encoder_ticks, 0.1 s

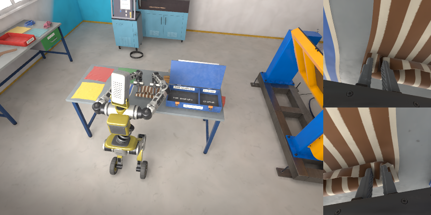R joints 109 30 -116 66 -58 99 32, 489 -222 36, -34 0 -94, -2 -100 0, 18. L joints 104 -16 -125 28 -37 101 38, 491 -41 36, -34 1 -94, -1 -100 0, 18. Torso joints 233. Base. Camera -967 -460 1386, 68 7 -73, 13 -99 2
3286,2388,727,2803,1390,3177,2417,18,3230,1864,627,2365,1622,3199,2479,18,233,0,0,2048

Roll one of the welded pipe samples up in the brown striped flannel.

3293,2397,728,2807,1381,3170,2412,28,3243,1880,629,2393,1620,3181,2482,28,233,0,0,2048
